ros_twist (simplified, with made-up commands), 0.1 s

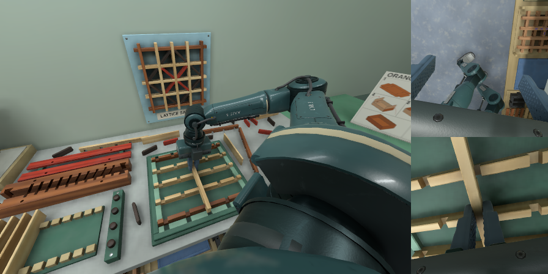R 367 -331 51, 4 7 -100, -50 -86 -8, 11. L 308 387 146, 0 0 -100, 72 -69 0, 110. Base. Head -50 38. Camera 85 -66 493, 51 -60 -62, -77 -64 0

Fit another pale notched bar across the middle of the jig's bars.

right_twist: {linear: {x: 0.002, y: -0.002, z: -0.028}, angular: {x: 0.00, y: 0.00, z: 0.00}}
right_gripper: {position: 0.000}
left_twist: {linear: {x: 0.000, y: 0.000, z: 0.000}, angular: {x: 0.00, y: 0.00, z: 0.00}}
left_gripper: {position: 0.110}
cmd_vel: {linear: {x: 0.000, y: 0.000}, angular: {z: 0.00}}
head: {pan: 0.00, tilt: 0.00}
